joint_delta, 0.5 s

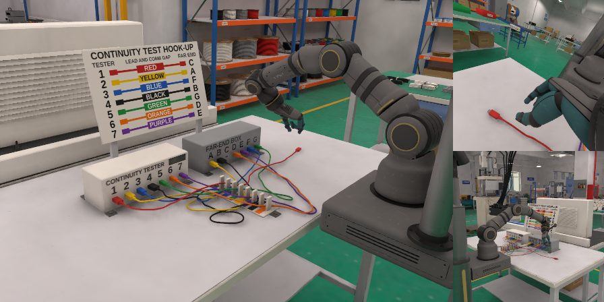R joints 4 51 -2 67 151 -95 -2, 488 -156 97, 9 -43 -90, -98 -20 0, 12, tips 13 22 105, 13 57 105, 6 37 62. Torso joints 514. Base. Camera -217 947 525, 63 -68 -37, -73 -69 3

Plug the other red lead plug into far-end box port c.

R500500500500500500500499t500500500i500500500m500500500 B504456499
